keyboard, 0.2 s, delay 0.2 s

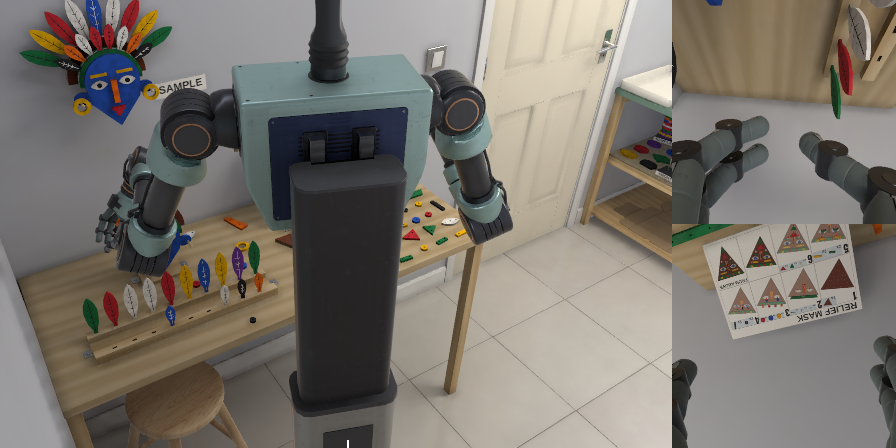R 127 753 1524, -35 60 72, -93 -12 -35, 126, tips 0 -75 146, 12 74 147, -12 74 147. L -561 966 1253, -51 83 -24, 51 6 -86, 22, tips 0 20 145, 12 -19 146, -12 -19 146. Base. Camera 1979, 1 58 81, 100 -1 0

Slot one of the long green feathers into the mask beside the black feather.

L> a11 f28 s36 k2 j1
